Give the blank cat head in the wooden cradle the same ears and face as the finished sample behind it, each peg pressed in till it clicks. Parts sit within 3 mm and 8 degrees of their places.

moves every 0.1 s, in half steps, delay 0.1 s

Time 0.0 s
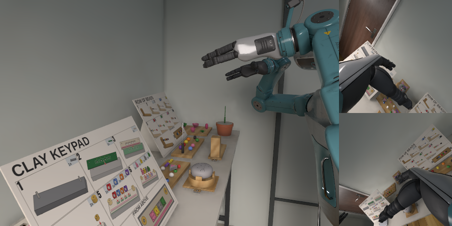C510 R570501499445510417423533555096t515488623i521606624m504606625e621541574 L534490415456523587586484548096t515512623i521394624m504394625e569525334

hold
Lm500502500
Li498500500m500519499
Li496500500m500544485
Li495500500m501555462
Lm502541456
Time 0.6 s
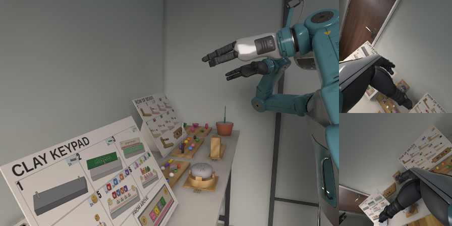C510 R570501499445510417423533555096t515488623i521606624m504606625e621541574 L534490415456523587586484548081t515512623i518394624m504438610e569525334

Li498500500
Lm501504487
Lm501501493
Li499501500m500500495
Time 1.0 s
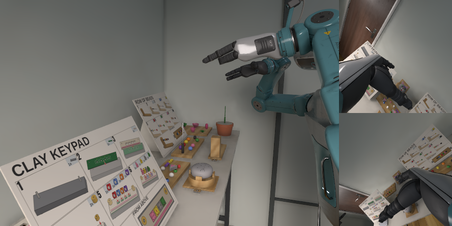C510 R570501499445510417423533555096t515488623i521606624m504606625e621541574 L534490415456523587586484548072t515512623i516395624m506456579e569525334

L498502504498502499500t500494501i499506501
L496508507496502500500t500489501i500511501
L493514512493504501500t500488501i500514501
L491518518490508502500t500487500i500513500
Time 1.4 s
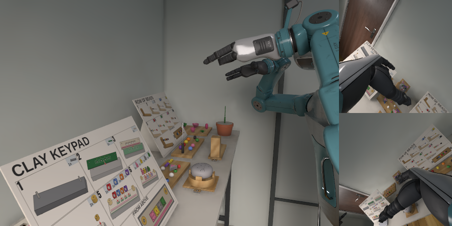C510 R570501499445510417423533555096t515488623i521606624m504606625e621541574 L534491416457525587587485548059t515504624i515404625m506456575e569525335

L485526528486512501500t500488500i500513500
L480536537479514500500t500487500i500512500
L476542546474518502500t500487500i500513500
L473548551471520503500t500489500i500512500
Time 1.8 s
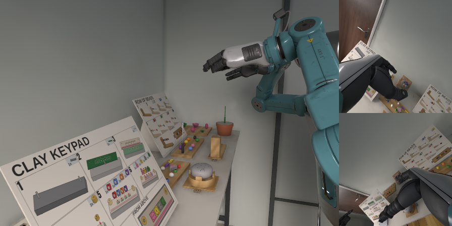C510 R570501499445510417423533555096t515488623i521606624m504606625e621541574 L530499424466538586592493539033t515487624i515422625m506456574e565527338

L472552553470520502500t500490500i500510500
L471552555470520502500t500491500i500505500
L471550555470522502500t500501500
L471550555470522502500t500492498i501512497m500500498
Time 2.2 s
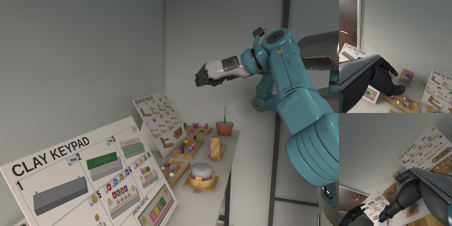C510 R570501499445510417423533555096t515488623i521606624m504606625e621541574 L524511435478556580597501525019t515477624i515431625m506456574e559530346

L471552555470520502500t500498500i500502500m501500500
L473552556471520503500t500493499i500505499m501500500
L473552556471520503500t501484496i502513496m500500498
L473552556470520502500t500499500i500501500m499500501e476498549
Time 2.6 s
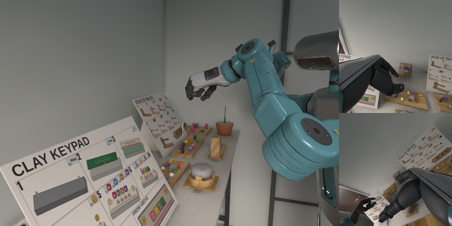C510 R570501499445510417423533555096t515488623i521606624m504606625e621541574 L518523447489573568599506509007t515470623i516440624m507456573e553531356

L472552557469522504500t500504502i499493502e478494550
L472552557469522504500
L473552556471520503500t500504501
L473552556471520503500
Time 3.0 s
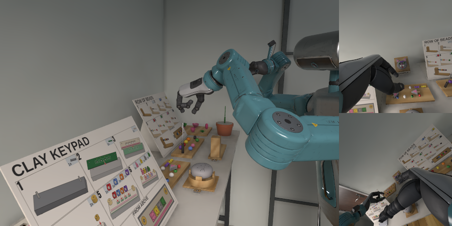C510 R570501499445510417423533555096t515488623i521606624m504606625e621541574 L513534458497586551599508492013t515473625i515434625m506456575e548530367

L473552556470520502500
L472552557470520502500
L474552558471520503500
L475554557471520503500
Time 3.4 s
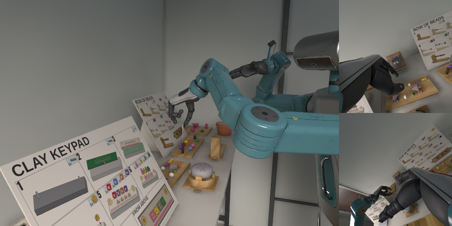C510 R570501499444510417423533555096t515488623i521606624m504606625e621541574 L508545468502595533597506477014t515473624i515433626m506456575e545530379

L477550551473520504500
L481542544476516503500
L485530533483512502500
L490520524490508502500
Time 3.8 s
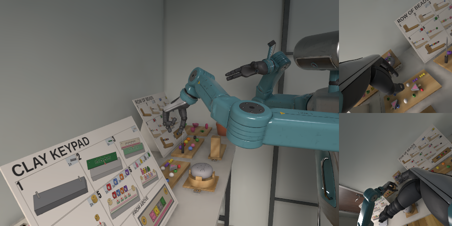C510 R570501499445510417423533555096t515488623i521606624m504606625e621541574 L503555478504599512593501463014t515473624i515433626m506456575e545530396

L493514514493506501500
L494510511495504502500
L498506508497502501500
hold
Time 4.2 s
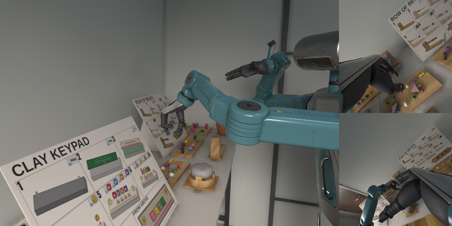C510 R570501499445510417423533555096t515488623i521606624m504606625e621541574 L502558481504600508591500459014t515473624i515433626m506456575e545530400

hold
hold
R497506501 L497508501e498514504
R495522502e497518505 L497524501e492554511
R489542503499500497500e495532509 L497544501498500499500e486590518
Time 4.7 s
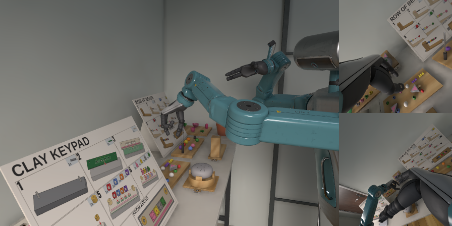C510 R570501499445510417423533555096t515488623i521606624m504606625e621542574 L501559481503600508591500460014t515473624i515433626m506456575e545535401

R478562507498500495500e493548510 L497556501e485604519
R471572507498500492500e489560508 L497552501e487600520
R471570507498500492500e486562506 L502544501e489592521
R477556508498500495500e482550504 L503532499e491580522
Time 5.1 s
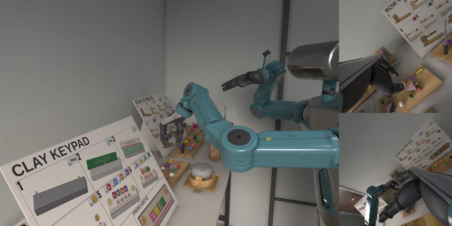C510 R566513500445511417425536555096t515488623i521606624m504606625e620551576 L501569481504600508591499459014t515473624i515433626m506456575e542551404

R486532504499500497500e480530503 L503514499e494562524
Re488510501 L503500499e500532518
L503496499
R503498499
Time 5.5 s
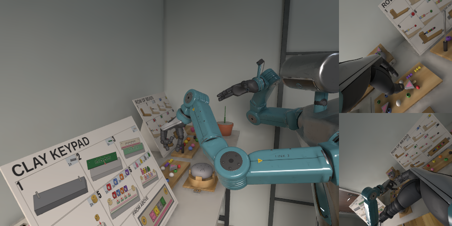C510 R562521501445511417426539555096t515488623i521606624m504606625e616558576 L501573481504600508591500460014t515473624i515433626m506456575e541564409

L500504500500500500500
hold
hold
Le493486487
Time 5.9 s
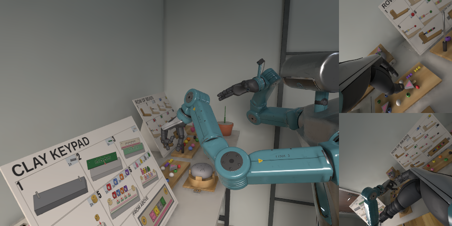C510 R562521501445511417426539555096t515488623i521606624m504606625e617558576 L502573481504600508591500459014t515473624i515433626m506456575e541564409

Le490470477
Le489464474
Le493464476
hold
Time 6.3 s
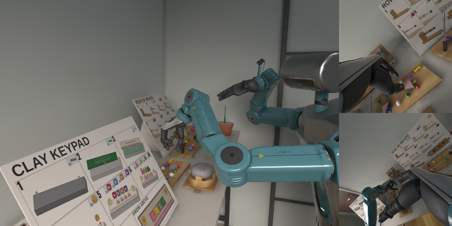C510 R562521501445511417426539555096t515488623i521606624m504606625e616558576 L502573481503600508591500460014t515473624i515433626m506456575e540559405

hold
hold
hold
hold
L499510502
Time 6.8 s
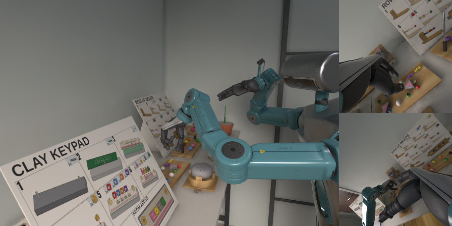C510 R562521501445511417426539555096t515488623i521606624m504606625e617558576 L502573481504600508591500460014t515473624i515433626m506456575e539556403

L496522503
L495536504
L494544503
L494544503
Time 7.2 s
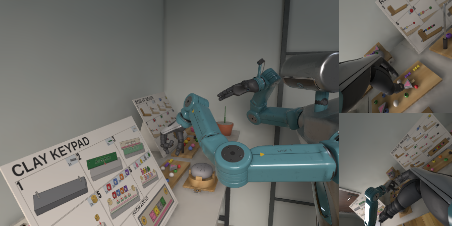C510 R562521501445512417426539555096t515488623i521606624m504606625e617558576 L501578482504600508591500459014t515473624i515433626m506456575e539559403

L496540503502500501500
L497532501
L500524500e499508493
L500512500
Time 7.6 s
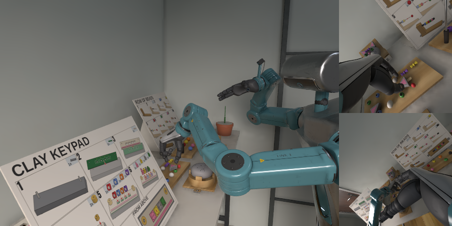C510 R562521501445512417426539555096t515488623i521606624m504606625e617558576 L500586482503600508591500459014t515473624i515433626m506456575e540564402

L500504500
hold
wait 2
L502510501
L502520501
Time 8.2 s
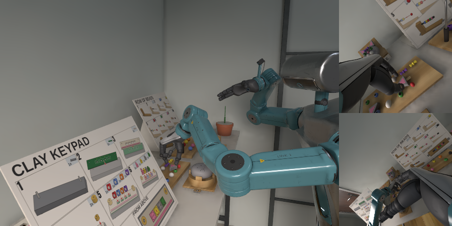C510 R562521501445511417426539555096t515488623i521606624m504606625e617558576 L500588482503600509591500460014t515473624i515433626m506456575e540565401

L502524501498500499500
L500520500
L500512500
hold
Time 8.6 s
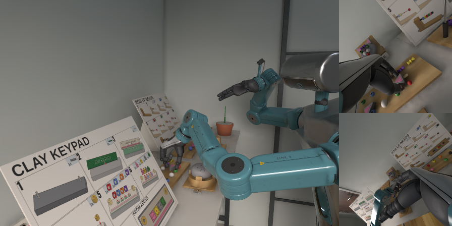C510 R562521501445511417426539555096t515488623i521606624m504606625e617558576 L500592482504600508591500459014t515474624i515433626m506456575e540566401

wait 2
Lt500495500i500505500
hold
Lt500495500i500506500
Lt500499499i500502499
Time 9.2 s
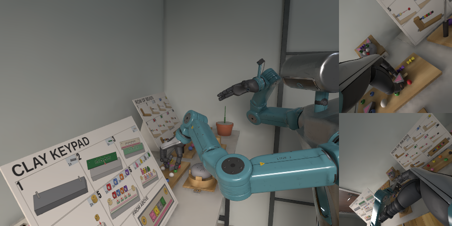C510 R562521501445511417426539555096t515488623i521606624m504606625e617558576 L500592482504600508591500460010t515471625i515436626m506457575e540567401

L500500500t500495498i501506498m500500498
Lt500493498i501507498m500500497
Lt500494499i500505499
Lt500496499i500503499m500500497
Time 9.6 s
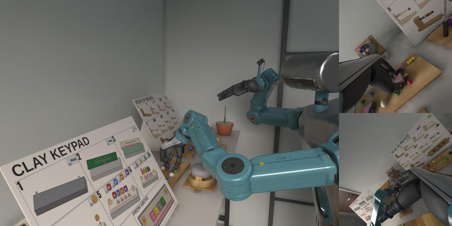C510 R562521501445511417426539555096t515488623i521606624m504606625e617558576 L500592482504600508591500460008t515470624i515438625m506456573e540567401

L500494500m500500497
L500484500m500500497
L501478498m500500497
L502476496500502500500
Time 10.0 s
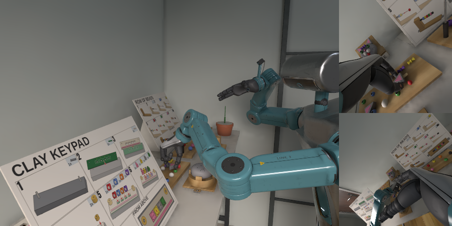C510 R562521501445511417426539555096t515488623i521606624m504606625e617558576 L500590482504600508591500460008t515470624i515437625m506456569e540565401

L502480488500510500500
L503486477500524500500
L505494469500534500500
L505498464500536500500
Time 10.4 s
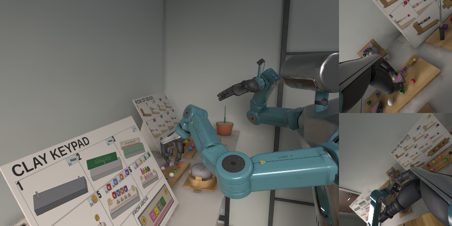C510 R562521501445511417426539555096t515488623i521606624m504606625e617558576 L501586479504600507586500449008t515470624i515437625m506456568e540565396

L506498463500536500500
L508496464501538498500
L508498464501538498500
L505498464500536500500
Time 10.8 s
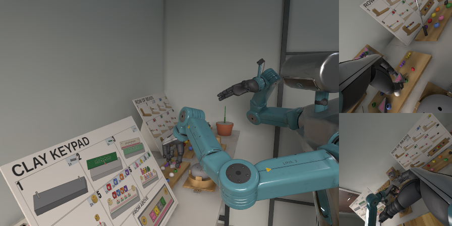C510 R562521501445511417426539555096t515488623i521606624m504606625e617558576 L502585472506600506572500430008t515470624i515437625m506456568e540566389

L505498464500536500500
L506498463500536500500
L508498464500538500500e502496470
L506498463500538500500
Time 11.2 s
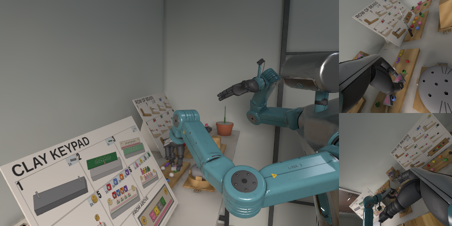C510 R562521501445511417426539555096t515488623i521606624m504606625e617558576 L504585463507600505547501412008t515470624i515437625m506456568e541567380

L507498465500536500500
L510502469499532497500
L511504479498524499500
L512508490500512500500
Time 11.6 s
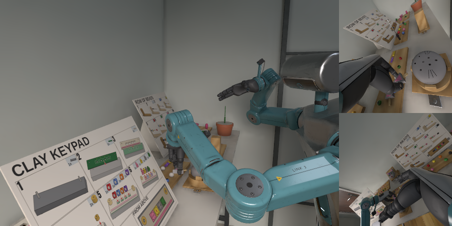C510 R562521501445511417426539555096t515488623i521606624m504606625e616558576 L506585456509600503524501403008t515470624i515437625m506456568e541567377

L512508499
hold
L502502501
hold
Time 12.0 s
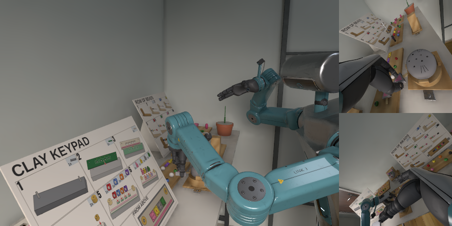C510 R562521501445511417426539555096t515488623i521606624m504606625e616558576 L508586455508600503521501402008t515470624i515437625m506456568e542568376

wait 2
L504502497499502497500
L505504496
L504504497501502498500
L504500500
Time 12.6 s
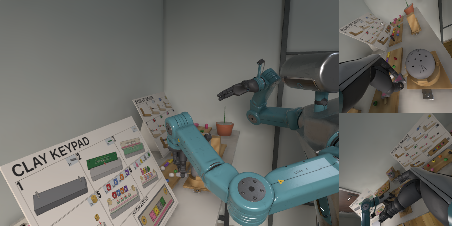C510 R562521501445511417426539555096t515488623i521606624m504606625e616558576 L509587455510600502520500402008t515470624i515437625m506456568e542569376

L505500503
L506500501
L506500501
L506500501
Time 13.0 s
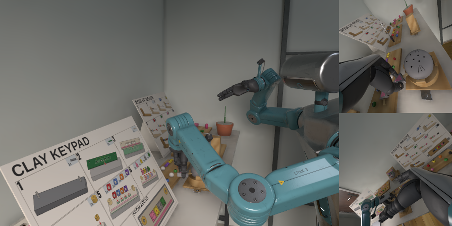C510 R562521501445511417426539555096t515488623i521606624m504606625e616558576 L510587455510599503520501402008t515470624i515437625m506456568e542569375

hold
hold
hold
hold
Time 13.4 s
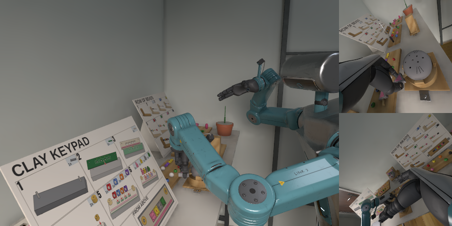C510 R562521501445511417426539555096t515488623i521606624m504606625e616558576 L510587455510599503520501402008t515470624i515437625m506456568e542569375

hold
L506498501
L510498503499500502500
L512498504
L510500503501500503500
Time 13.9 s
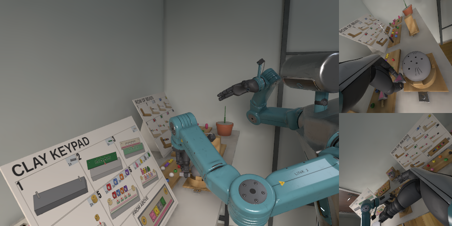C510 R562521501445511417426539555096t515488623i521606624m504606625e616558576 L512587456509600502520500402008t515470624i515437625m506456568e542569375

L509500500
L509500500
L506500501
L504500502
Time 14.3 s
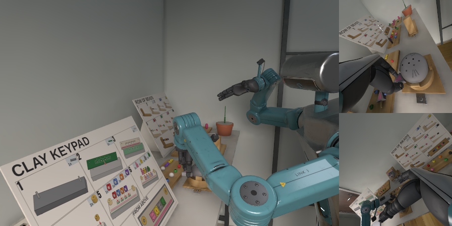C510 R562521501445511417426539555096t515488623i521606624m504606625e616558576 L514587456508600503520501402008t515470624i515437625m506456568e543570374

hold
L502500501
Lt501497499
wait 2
Lt501498500i500502500
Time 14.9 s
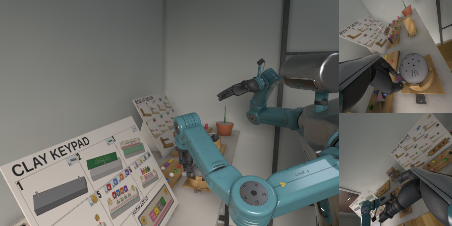C510 R562521501445511417426539555096t515488623i521606624m504606625e616558576 L514587456508600503520501402009t515470624i515437625m506456568e543570374

Lt500499500i500499500
Lt500501500
Lt500502500i500498500
Lt500503500i500498500
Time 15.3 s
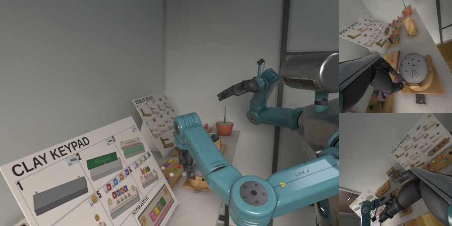C510 R562521501445511417426539555096t515488623i521606624m504606625e616558576 L514587456508600503520501402010t515471624i515436625m506456568e543570374

Lt500503500i500497500
Li500497500m500500502
Li500497500m500501503
Lt501501500m500500505
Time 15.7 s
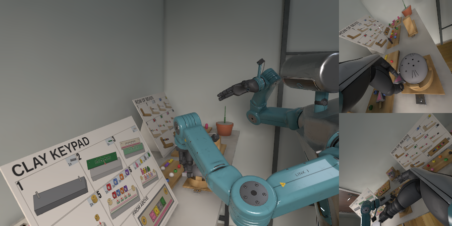C510 R562521501445511417426539555096t515488623i521606624m504606625e616558576 L514587456508600503520501402015t514474624i515432625m506456569e543570374

Lm500501503
Lm500500502
L498500499m500500502
L496498500
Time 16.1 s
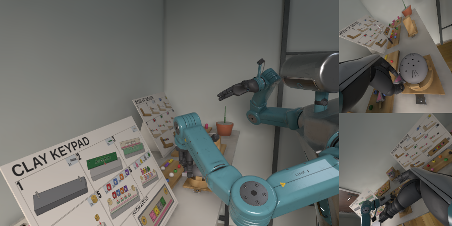C510 R562521501445511417426539555096t515488623i521606624m504606625e616558576 L514587456508600503520501402016t515475624i515431625m506457572e543570374

L494494499
L494486499
L494480499
L494474499
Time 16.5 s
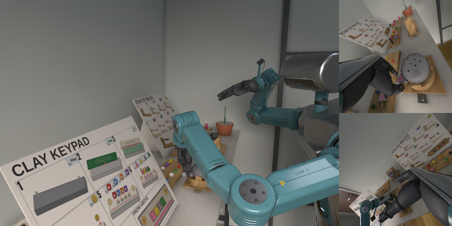C510 R562521501445511417426539555096t515488623i521606624m504606625e616558576 L513584456508600503520501402016t515475624i515431625m506457574e542568375

L494470499
L495470502
L493470510
L493472514
